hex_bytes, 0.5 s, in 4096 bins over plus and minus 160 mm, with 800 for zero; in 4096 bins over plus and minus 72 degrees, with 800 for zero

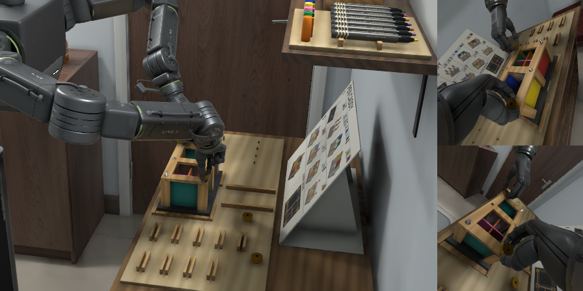R -5 749 1366, 0 100 -2, 16 2 99, 19, tips 12 24 104, 20 56 105, 5 55 105, -8 34 54, -18 33 49. L -69 749 1559, -2 100 2, -75 -2 66, 19, tips 13 -24 104, 20 -55 105, 5 -56 105, -8 -33 54, -18 -33 48. Base. Camera 868, 2 44 90, 100 -4 0

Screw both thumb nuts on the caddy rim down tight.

8078007FA7F2809B06F4A8008497E07FB7D47EF8007EA7FA8018007F07FF8017DC7F57ED7F38027F7B36F958008008007FC8088008018207F38018027E08047FF7D9800800800
